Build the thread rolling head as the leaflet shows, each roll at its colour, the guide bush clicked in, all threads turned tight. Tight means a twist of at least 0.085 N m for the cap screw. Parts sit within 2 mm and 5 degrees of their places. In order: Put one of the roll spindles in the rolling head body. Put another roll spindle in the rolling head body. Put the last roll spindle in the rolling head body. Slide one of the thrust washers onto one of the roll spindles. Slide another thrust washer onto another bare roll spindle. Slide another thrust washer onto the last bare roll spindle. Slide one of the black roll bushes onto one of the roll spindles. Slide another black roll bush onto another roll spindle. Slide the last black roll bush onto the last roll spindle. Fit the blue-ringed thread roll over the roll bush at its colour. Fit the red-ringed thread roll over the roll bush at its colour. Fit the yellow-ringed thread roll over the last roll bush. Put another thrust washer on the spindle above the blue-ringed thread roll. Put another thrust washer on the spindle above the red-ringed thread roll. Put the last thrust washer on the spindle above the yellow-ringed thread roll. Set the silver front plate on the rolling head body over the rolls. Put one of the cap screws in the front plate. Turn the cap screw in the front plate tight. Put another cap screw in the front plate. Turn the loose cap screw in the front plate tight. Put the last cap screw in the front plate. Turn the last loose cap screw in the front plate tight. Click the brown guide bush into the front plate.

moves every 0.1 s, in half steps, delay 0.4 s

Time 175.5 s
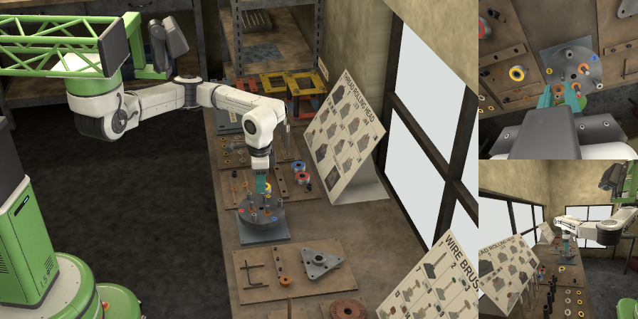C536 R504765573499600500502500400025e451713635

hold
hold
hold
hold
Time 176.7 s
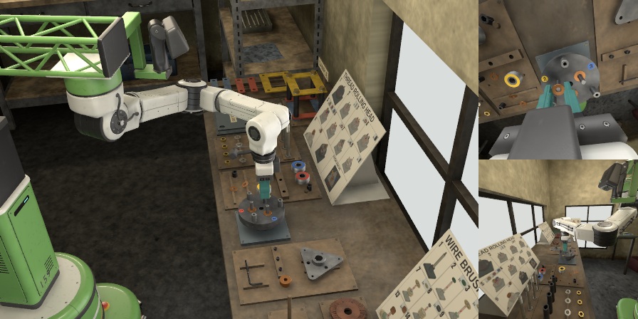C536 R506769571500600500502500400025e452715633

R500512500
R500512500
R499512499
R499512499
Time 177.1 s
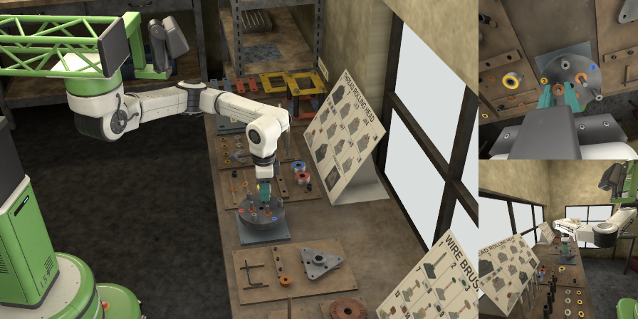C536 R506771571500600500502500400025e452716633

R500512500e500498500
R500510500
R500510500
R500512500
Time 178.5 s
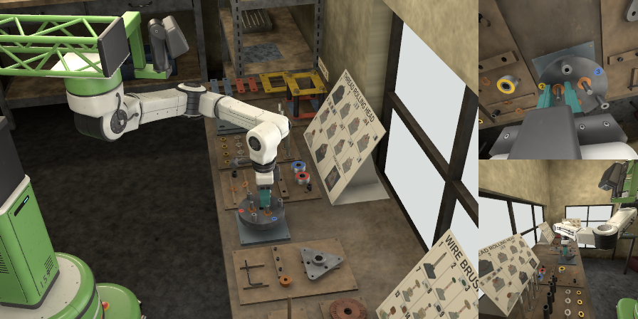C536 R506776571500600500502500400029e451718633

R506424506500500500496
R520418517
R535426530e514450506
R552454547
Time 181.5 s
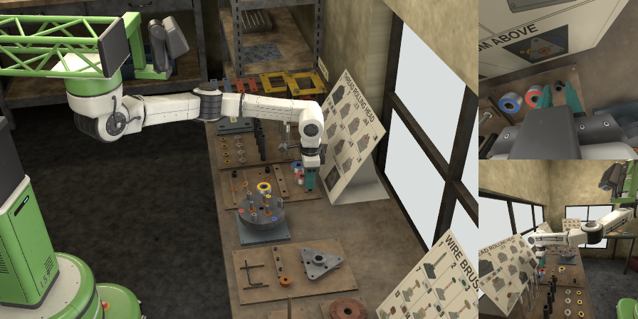C536 R544789605500600500502500400028e464717622

hold
R499498501500500500472
hold
hold
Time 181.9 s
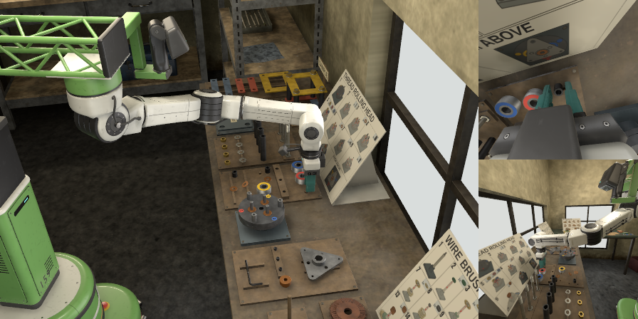C536 R544791605500600500502500400028e465718621

hold
hold
hold
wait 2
R499492499
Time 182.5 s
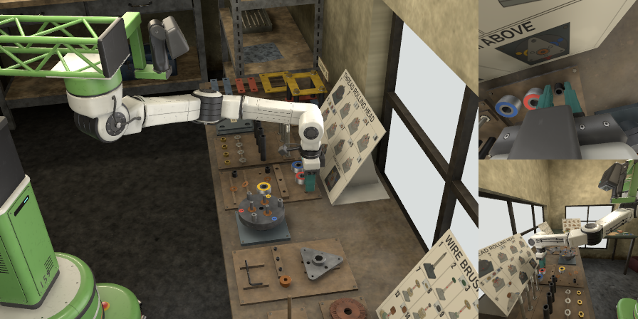C536 R544791605500600500502500400021e464718621

R499478499
R493458490e497476514
R479440473
R464432454
R451438439
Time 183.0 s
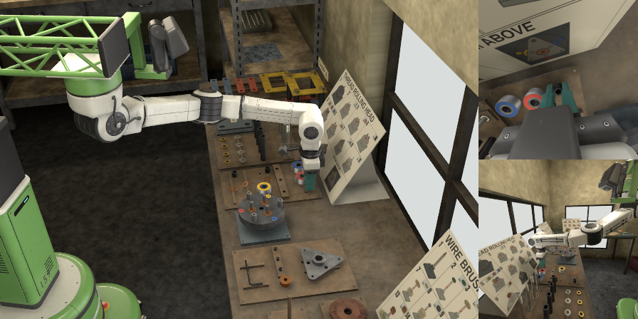C536 R544790605500600500502500400017e464718622

R444448429
R438456423e487488515
R438462420e491488511
R437466419
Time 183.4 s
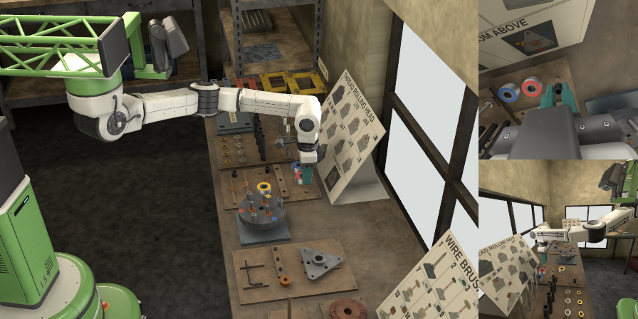C536 R540779600500600500502500400017e462713626

R436472417
R436476417
R437482419e510502490
R441488426
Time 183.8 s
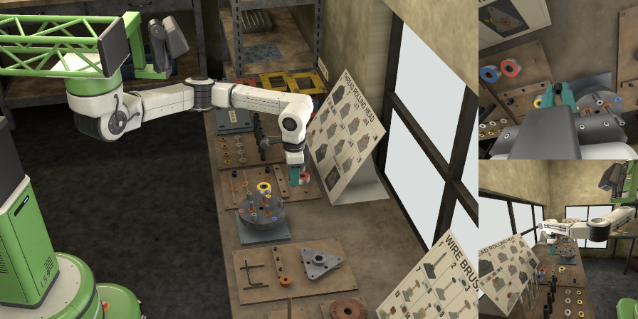C536 R528770585501600500502500400017e459711630

R454494442
R469504460
R483506480
hold
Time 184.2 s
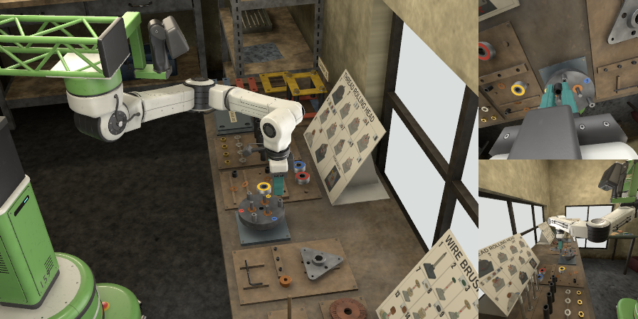C536 R515765568500600500502500400017e459712629

hold
R500500500
hold
hold
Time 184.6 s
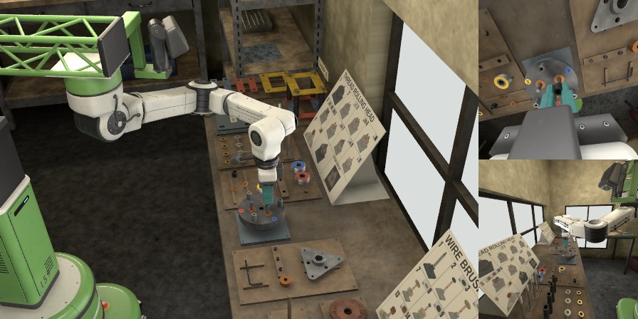C536 R508765559500600500502500400017e461713627

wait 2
R500500500
R499504499
R499506499
R500510500
R500510500
R500510500
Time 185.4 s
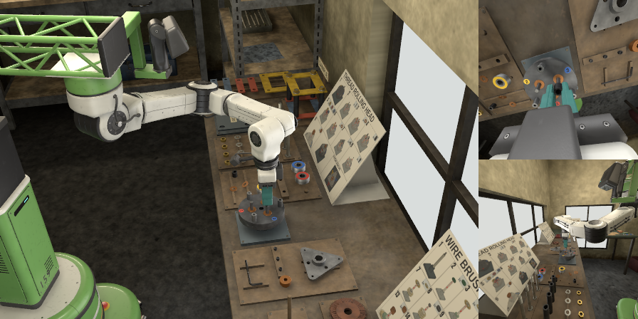C536 R508765559500600500502500400017e461713627

R500510500501500499500
R500512500
R500512500
R500510500
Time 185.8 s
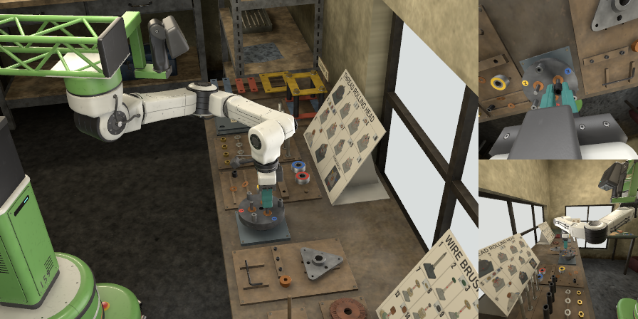C536 R507767558500600500502500400017e461715626

R500510500
R499512499
R499512501
R499510501
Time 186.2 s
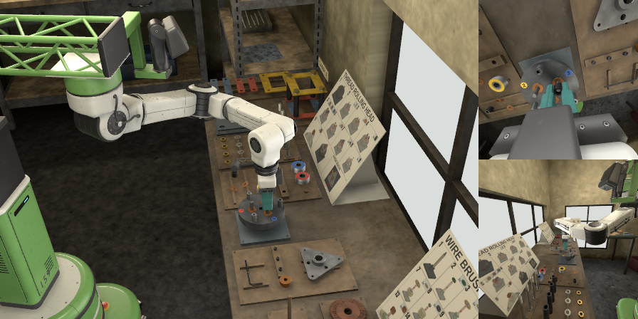C536 R508770559500600500502500400017e460716626

R500510500
R500508500
hold
hold
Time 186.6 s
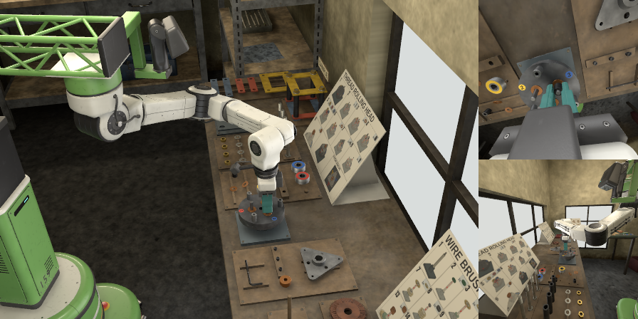C536 R507772559500600500502500400017e460717626

R500502500500500500510
R500502500500500500508
hold
hold
R500494500
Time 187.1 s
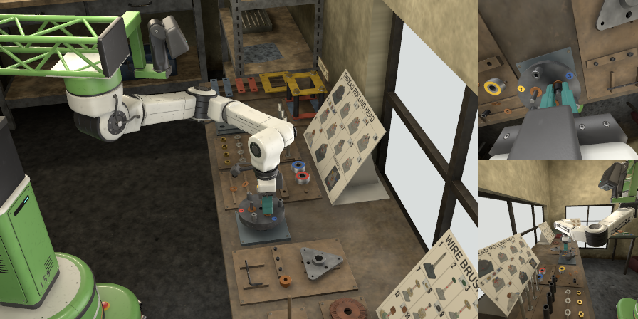C536 R507773559500600500502500400017e460718626

R500482500e506484503
R497466503
R494446511
R488438528500500500503
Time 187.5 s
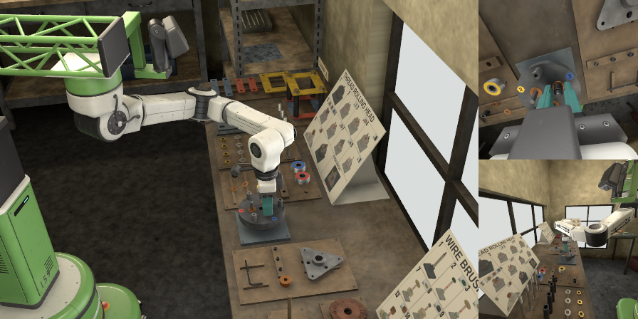C536 R508774559500600500502500400025e460718626

R480454556
R470478580
R465500593e420494556
R465514596e416496552
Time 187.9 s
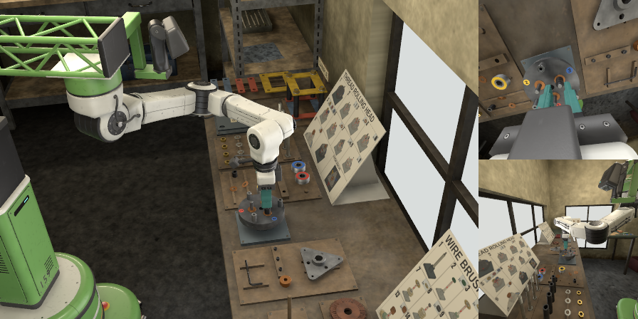C536 R507765560501600500502500400025e460714627

R465524593
R465530593
R465534590
R467536592
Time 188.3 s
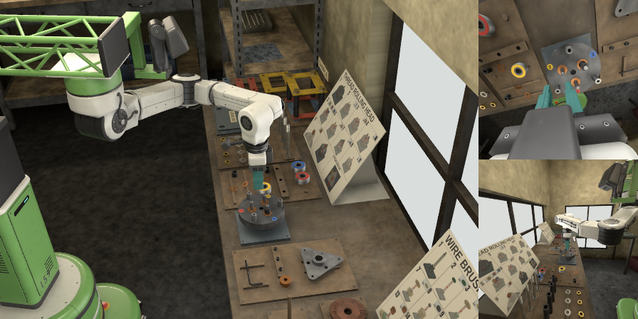C536 R501762577501600500502500400028e448711637

R465540590e419506521
R467542589e423504516
R468544587
R470544586
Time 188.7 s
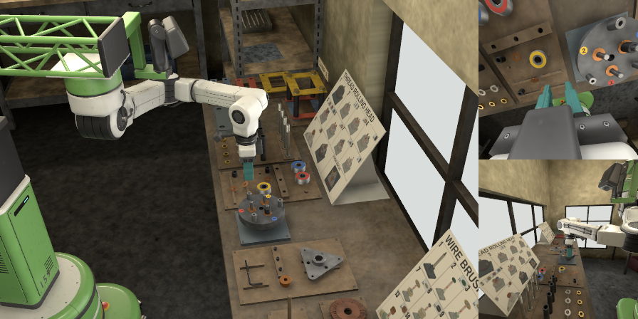C536 R494768596501600500501500400028e430713645

R471542579
R475536566
R483528545
R488518525
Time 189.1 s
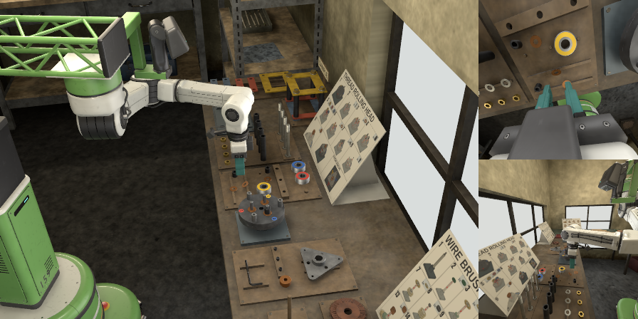C536 R487778615500600500502500400028e413715649

R496508510
hold
hold
R500500500
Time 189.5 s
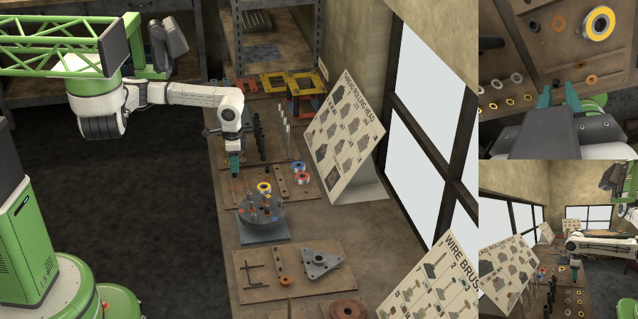C536 R483785627500600500502500400028e403718649

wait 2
R500508500
R500516500
R500522500
R500520500
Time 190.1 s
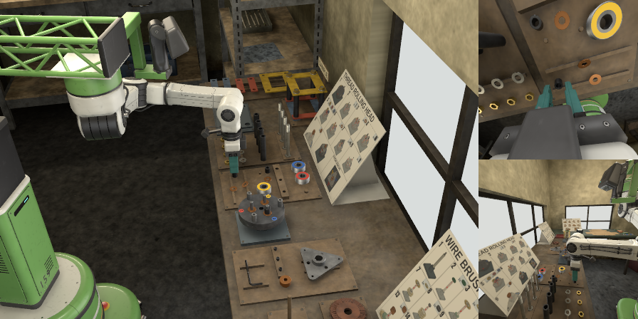C536 R482785628500600500502500400028e403718649

R500516500
R500510500
hold
hold
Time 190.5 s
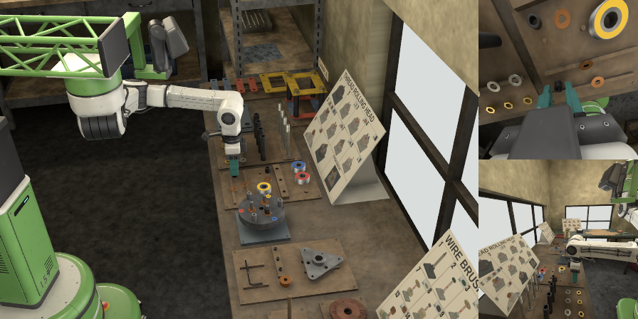C536 R482789628500600500502500400028e403720648

R500500500500500500472
hold
hold
hold
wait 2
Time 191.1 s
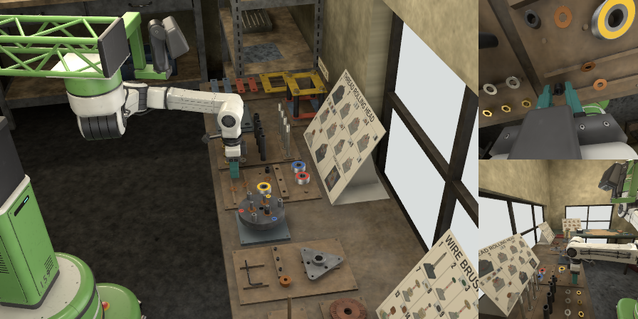C536 R482791628500600500502500400028e403721648

R500496500e503490503
R500486500
R500472497
R503458483
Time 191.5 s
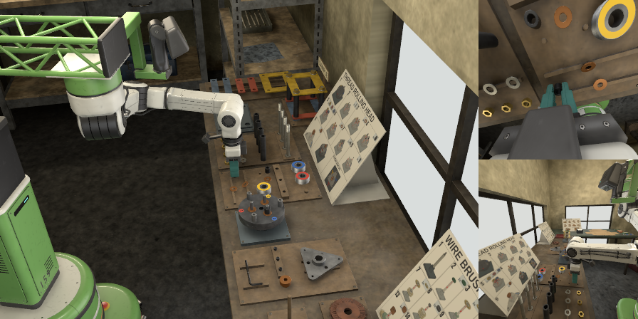C536 R482791628500600500502500400016e403721648

R507448468
R512448444
R516452422
R521456410e559488498
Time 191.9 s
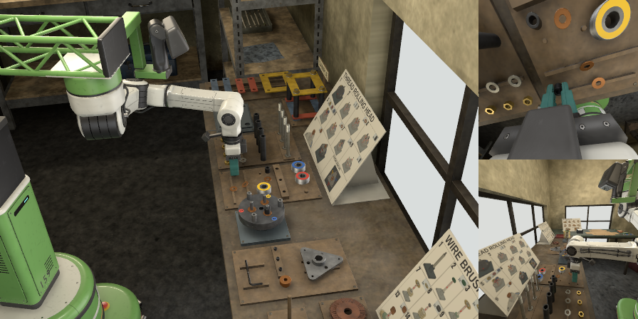C536 R482788628500600500502500400016e403719649

R521462407e565490495
R519466405e571494489
R519468403
R521470404
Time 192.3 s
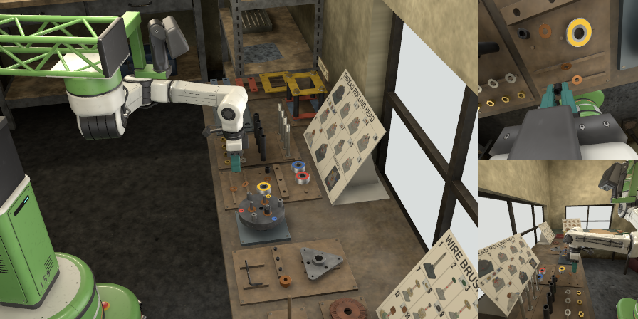C536 R485778617501600500502500400016e409716649

R522474403
R522478403
R521480401e588496461
R518484410
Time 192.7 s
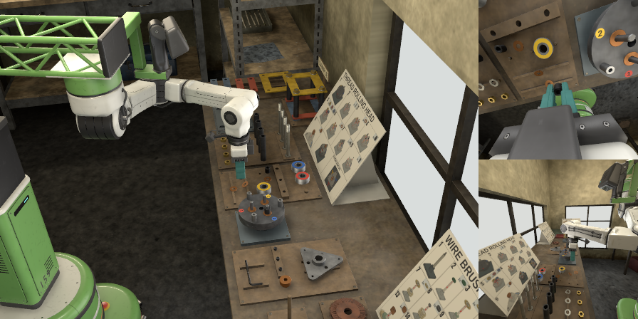C536 R489770597500600501502501400016e423714647

R516488420
R513498442
R507504465
R503504486
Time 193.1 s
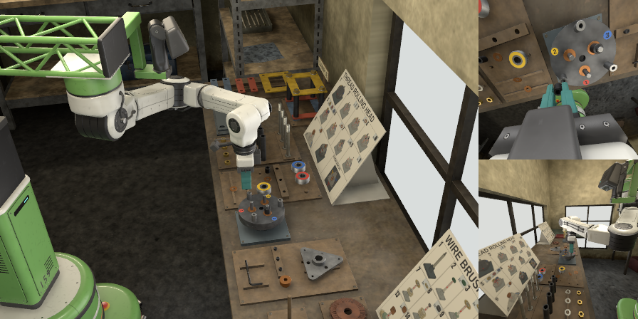C536 R493766577500600501502501400016e441715640

hold
hold
hold
hold
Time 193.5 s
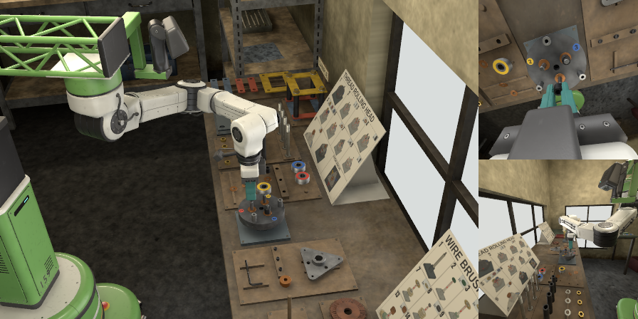C536 R496765564500600500502500400016e452715633

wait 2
R500502500
R499504501
R497506500
R499508499
R500512500
R500512500
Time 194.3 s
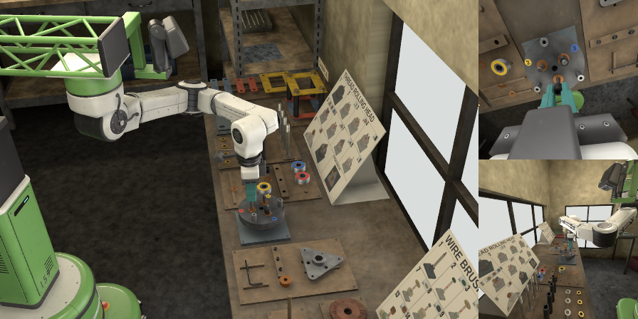C536 R496765563500600500502500400016e452716633

R500510500
R500510500
R500512500
R500512500
